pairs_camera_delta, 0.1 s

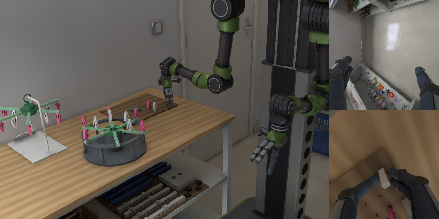R 19 -51 2353, 8 95 32, 26 29 -92, 19, tips 0 -19 146, 12 17 147, -12 17 147. L 368 209 1520, -47 87 -15, 54 42 73, 126, tips 0 75 145, 12 -74 147, -12 -74 147. Base. Camera 955, -5 -91 -41

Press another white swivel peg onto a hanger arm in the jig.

R: position x=+0 y=+4 z=+2 rotation rx=+0.1 ry=+0.0 rz=+0.1 index index_x=+0 index_y=+0 index_z=+0 middle middle_x=+0 middle_y=+0 middle_z=+0 | L: position x=+0 y=+0 z=+0 | base forward=+0 left=+0 turn_left=+0.0
